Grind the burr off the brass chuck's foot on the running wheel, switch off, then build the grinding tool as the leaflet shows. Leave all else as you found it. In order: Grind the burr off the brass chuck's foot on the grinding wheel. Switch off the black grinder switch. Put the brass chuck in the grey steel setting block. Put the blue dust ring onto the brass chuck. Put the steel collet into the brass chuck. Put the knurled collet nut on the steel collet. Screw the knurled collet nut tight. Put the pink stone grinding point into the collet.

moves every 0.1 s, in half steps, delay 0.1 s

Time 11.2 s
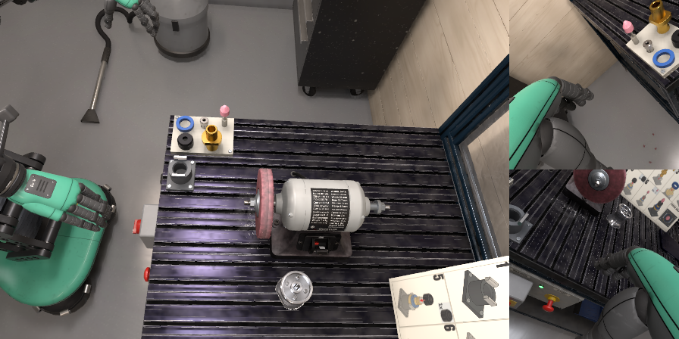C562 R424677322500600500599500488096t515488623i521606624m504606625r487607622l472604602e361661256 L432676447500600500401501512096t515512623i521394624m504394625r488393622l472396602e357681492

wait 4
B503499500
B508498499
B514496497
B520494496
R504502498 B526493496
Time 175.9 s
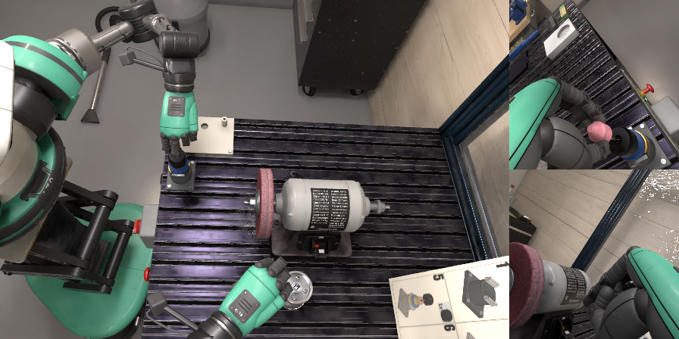C562 R518668293544571555553430549000t521544580i517548625m506544575r490540566l478539560e413684228 L467683365500600498502502600016t515470624i524438626m506440625r490457556l478458551e438677454

L500510502
L500510500
L500512500
L500512500
L498512500
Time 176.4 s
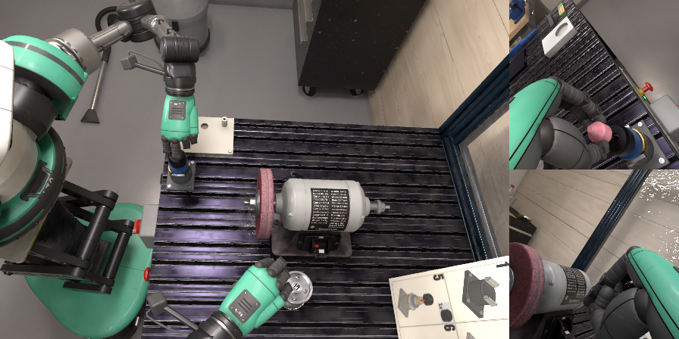C562 R518668293544571555553430549000t521544580i517548625m506544575r490540566l478539560e413684228 L467686365500600498502502600016t515470624i524438626m506440625r490457556l478458551e436677455

L498510500
L498512500
L500512500
L500512500
L500510502
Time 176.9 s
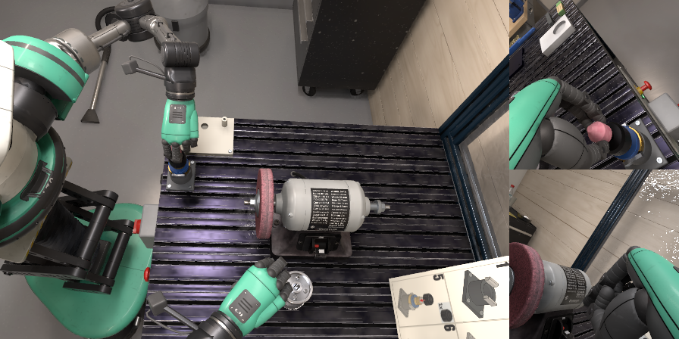C562 R518668293544571555553430549000t521544580i517548625m506544575r490540566l478539560e413684228 L467689365500600498502502600016t515470624i524438626m506440625r490457556l478458551e435678456

L500512502
L500514500t503477492i497517494
L500518500t503474491i497518493m500509496
L500522500500500502500t504472489i497519492m500510495
L500524502t504470488i497518493m500513494
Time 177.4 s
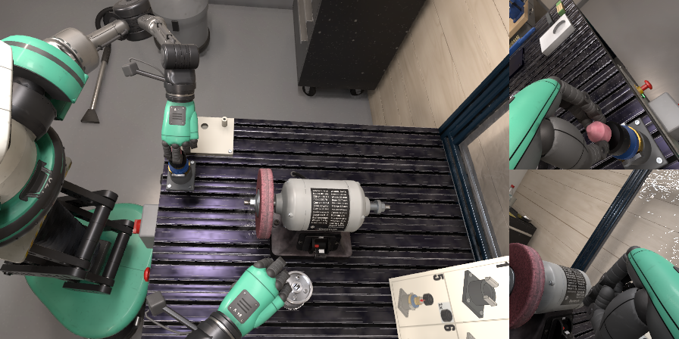C562 R517667293544571555553430549000t521544580i517548625m506544575r490540566l478539560e413684228 L467691365501600498502502600016t514470624i524439626m506440625r490457556l478458551e434678456

L502500500500500500500
L502498500502500500500
hold
hold
L498502501
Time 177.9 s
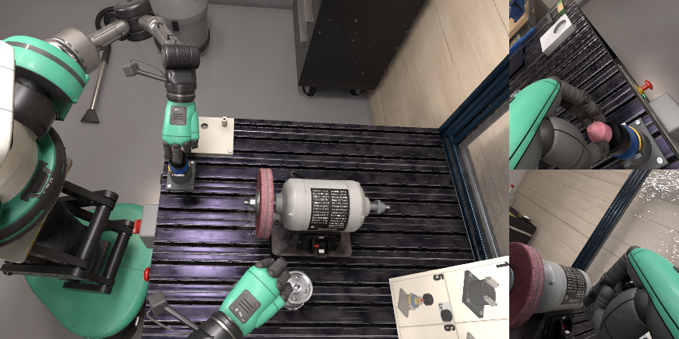C562 R518668293544571555553430549000t521544580i517548625m506544575r490540566l478539560e414684228 L468691365500600498502502600016t515471624i525439626m507440625r490457556l478458551e434678456

hold
hold
L500500502
L500498502
L500496500
L500494500
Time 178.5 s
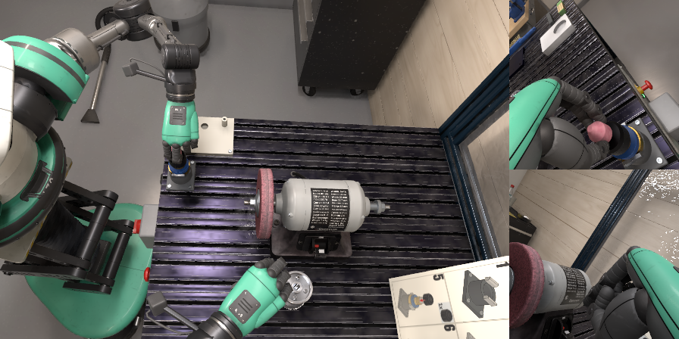C562 R518668293544571555553430549000t521544580i517548625m506544575r490540566l478539560e413684228 L467691365500600498502502600016t515470624i525439626m507440625r490457556l478458551e434678457

hold
L500492502
hold
hold
L498504500t503477492i497515495m499510495
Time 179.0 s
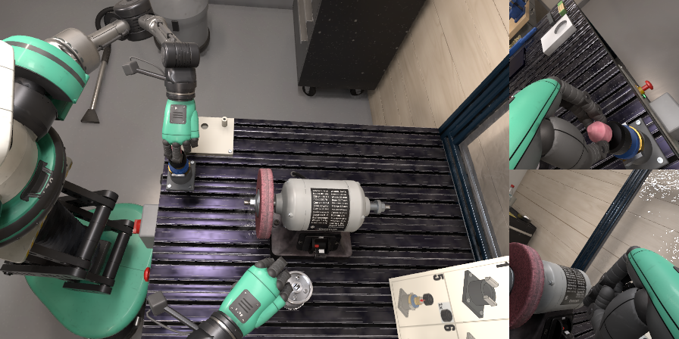C562 R518668293544571555553430549000t521544580i517548625m506544575r490540566l478539560e414684228 L468690365501600498502502600016t515470624i525439626m507440625r490457556l478458551e434678456

Lt503479493i497514495m499509495
hold
Lm499509496
hold
hold
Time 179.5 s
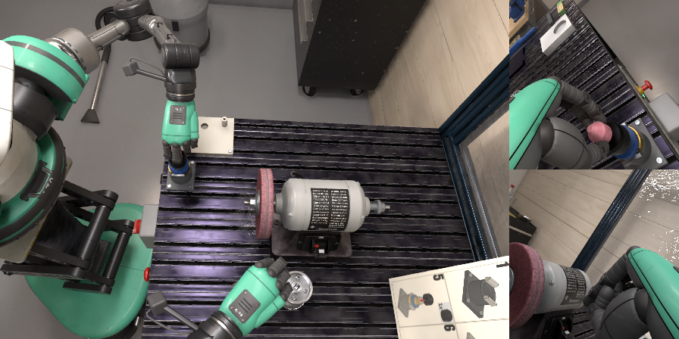C562 R518668293544571555553430549000t521544580i517548625m506544575r490540566l478539560e413684228 L467690365500600498502502600016t515471624i525439626m506440624r490457556l478458551e434678456

L500494500
L500488500
L500484500
L500484502
L500486500
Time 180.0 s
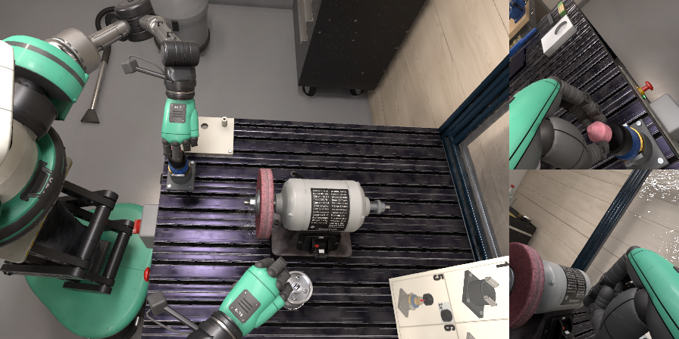C562 R518668293544571555553430549000t521544580i517548625m506544575r490540566l478539560e413684228 L467688365500600498502502600016t515471624i525439626m506440624r490457556l478458551e435678456

L500488500
hold
hold
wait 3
L498500501
hold
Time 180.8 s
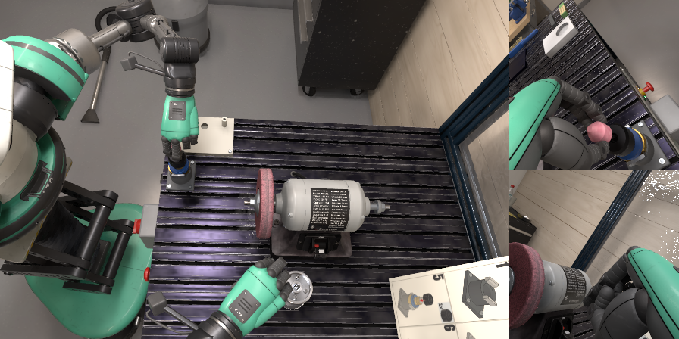C562 R518668293544571555553430549000t521544580i517548625m506544575r490540566l478539560e413684228 L467686365500600498502502600016t515471624i525439626m506440624r490457556l478458551e436678455

hold
hold
L500502500
L500506500
L498510500
L498510501
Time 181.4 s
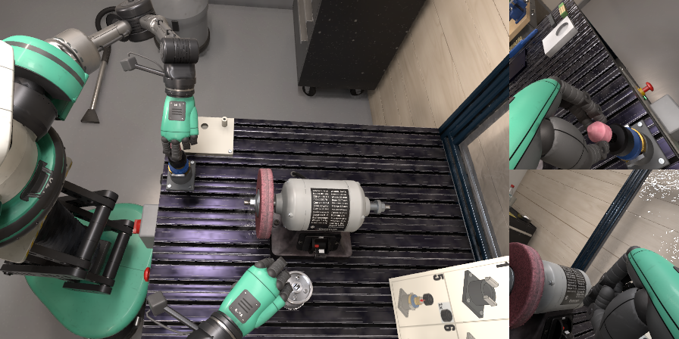C562 R518668293544571555553430549000t521544580i517548625m506544575r490540566l478539560e413684228 L467687365500600498502502600016t515471624i525439626m506440624r490457556l478458551e436678456

L500510502
L500510500
L500510500
L500510502
L500510502
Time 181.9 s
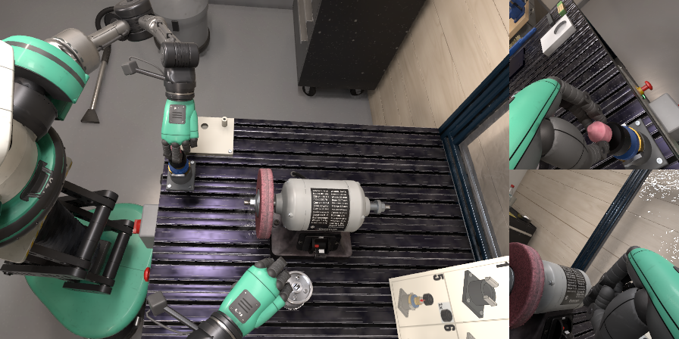C562 R518668293544571555553430549000t521544580i517548625m506544575r490540566l478539560e413684228 L467690365500600498502502600016t515471624i525439626m506440624r490457556l478458551e434678456

L498510500
L498514500t502476492i497515495m499510496
L500518502t503473490i497517494m499511495
L500522502t504470488i496518493m499513494
L500524502m500513494
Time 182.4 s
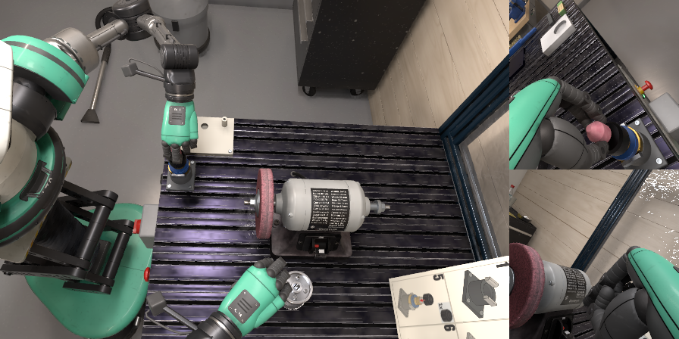C562 R518668293544571555553430549000t521544580i517548625m506544575r490540566l478539560e413684228 L467691365501600497502503600015t514470624i525439626m505440624r490457556l478458551e434678457

L502500500500500500500
L502500500501500502500m501512495
hold
hold
hold
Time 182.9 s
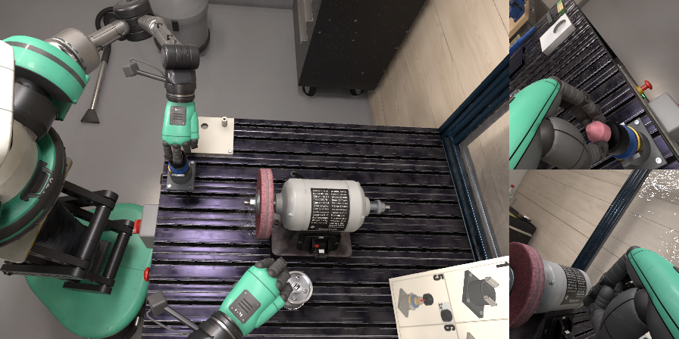C562 R518668293544571555553430549000t521544580i517548625m506544575r490540566l478539560e414684228 L467691365500600498502502600015t514470624i524439626m506441624r490457556l478458551e434678457

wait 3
L498500501
hold
L498498500
hold
L500498502500502500500
Lt504475490i497516494m499511494
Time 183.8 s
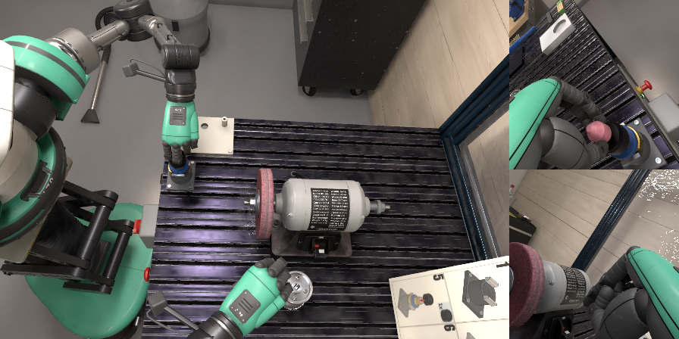C562 R518668293544571555553430549000t521544580i517548625m506544575r490540566l478539560e414684228 L467691365500600498502502600015t514470624i524439626m506440625r490457556l478458551e434678457

Lt503478492i498514495m499510495
L498496500t503475491i497516494m499511494
Lt503479493i497513495m500509495
Lt503476492i497515495m500510495
Lt503473490i497516494m500512494
Lt504471488i496518493m499513493
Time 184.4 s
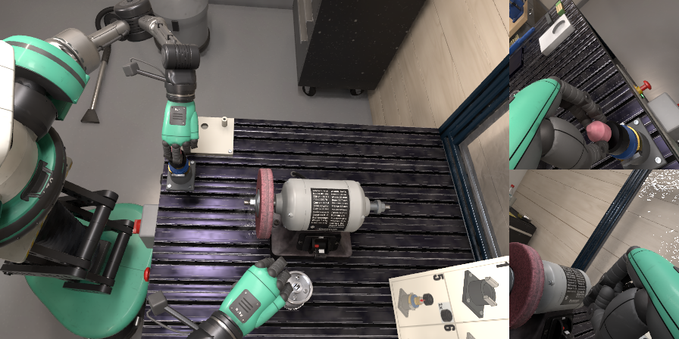C562 R518668293544571555553430549000t521544580i517548625m506544575r490540566l478539560e414684228 L467691365500600498502502600015t514470624i525439626m506440625r490457556l478458551e434678456

hold
L500494500
hold
L498498500
hold
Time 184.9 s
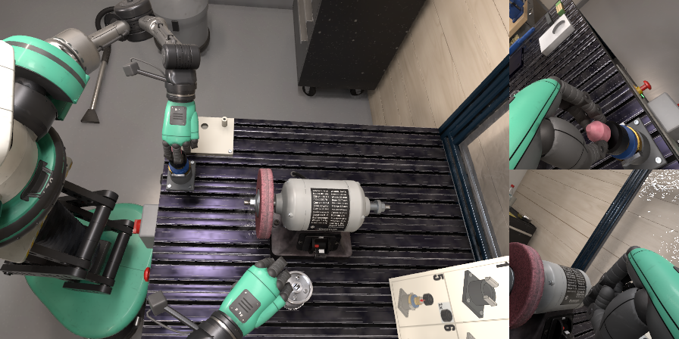C562 R518668293544571555553430549000t521544580i517548625m506544575r490540566l478539560e413684228 L467691365500600498502502600015t513469624i524439626m504440624r490457556l478458551e434678456

hold
L500498500
hold
hold
Lt504474490i497517494m501512494
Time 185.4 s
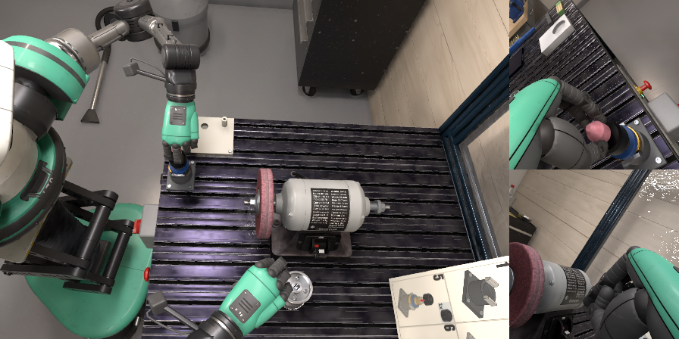C562 R518668293544571555553430549000t521544580i517548625m506544575r490540566l478539560e413684228 L467691365500600498502502600015t513469624i524439626m505440624r490457556l478458551e434678456

Lt502488497i499508498m501506498
Lt500501500i500499500m499500500
Lm499499500
Lt500501500i499498500m499498500
Lt500501500i499498500m500497500
Lt500503500i500496500m500496500
Lt501509500i500490499m501490500r500501504l500502504
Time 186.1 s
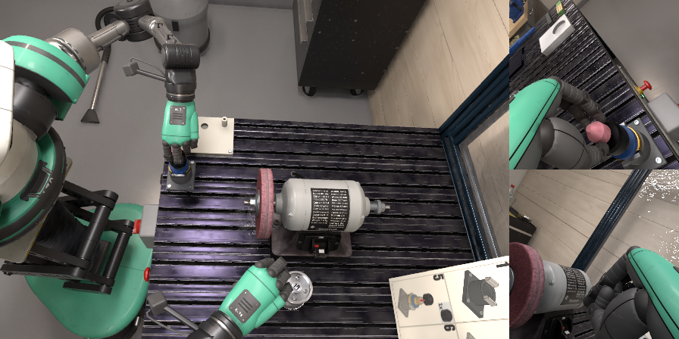C562 R518668293544571555553430549000t521544580i517548625m506544575r490540566l478539560e413684228 L467691365500600498502502600021t513473624i524436626m504437625r490457556l478458551e434678456

Lt501514500i500486499m501485500l500501503
Lt501511500i499488499m502486500r500502507l501502506
Lt501506500r500501503
Ll500500503
Lr500500502l500500502
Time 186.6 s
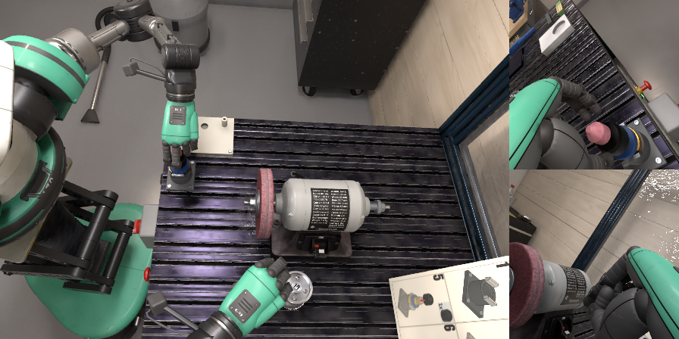C562 R518668293544571555553430549000t521544580i517548625m506544575r490540566l478539560e413684228 L467691365500600498502502600050t515486624i523421625m506421625r490459562l479461557e434678456

Ll500500502
Ll501501502
Lr500500502
Lr500500502
L500482500
L500456500
L506428510
L512414521
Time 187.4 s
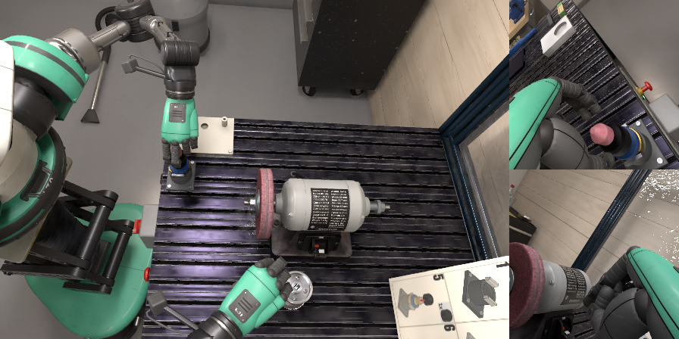C562 R518668293544571555553430549000t521544580i517548625m506544575r490540566l478539560e413684228 L467687365500600498502502600050t515486624i523421625m506421625r490459565l479461559e436678455

L526422547
L539444573
L549464591
L550472596
L546478585502500500500
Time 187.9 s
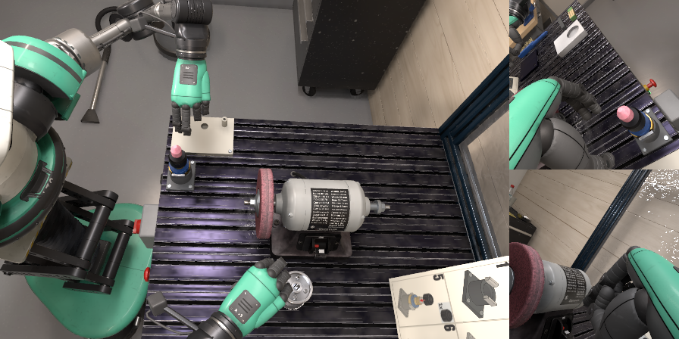C562 R518668293544571555553430549000t521544580i517548625m506544575r490540566l478539560e413684228 L474671378500600497502503600050t515486624i523421625m506420625r490459565l479461559e437674455

L538482568
L523488542
L510494519
hold
hold
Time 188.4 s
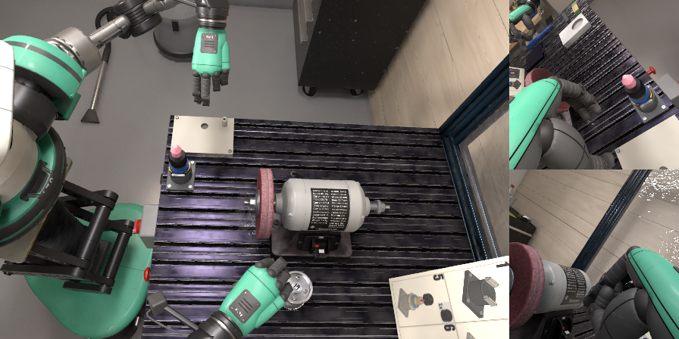C562 R518668293544571555553430549000t521544580i517548625m506544575r490540566l478539560e413684228 L482667393500600497502503600050t515486624i523421625m506420625r490459565l479461559e436673456

hold
L500500500
hold
hold
hold
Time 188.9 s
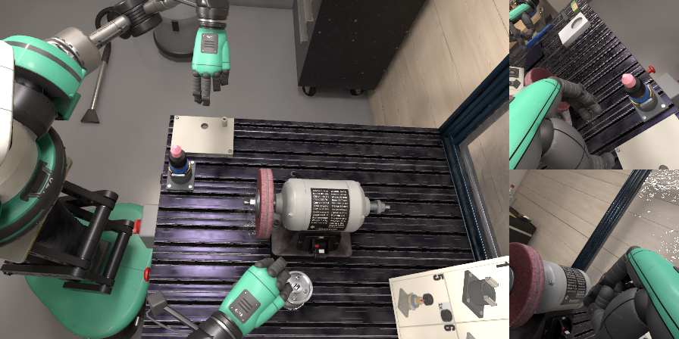C562 R518668293544571555553430549000t521544580i517548625m506544575r490540566l478539560e413684228 L482667393500600498503502600050t515486624i523421625m506420625r490459565l479461559e436673456

hold
hold
hold
hold
hold
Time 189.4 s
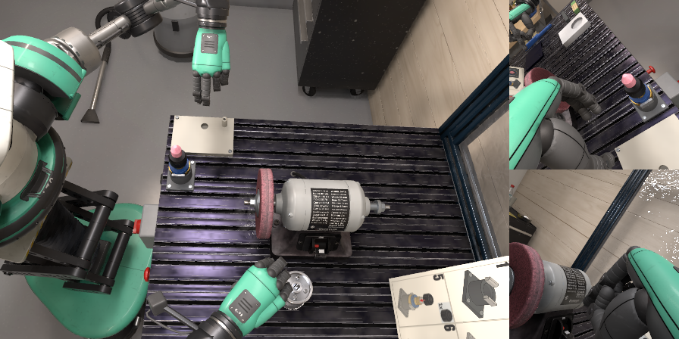C562 R518668293544571555553430549000t521544580i517548625m506544575r490540566l478539560e413684228 L482667393500600498503502600050t515486624i523421625m506420625r490459565l479461559e436673456

done
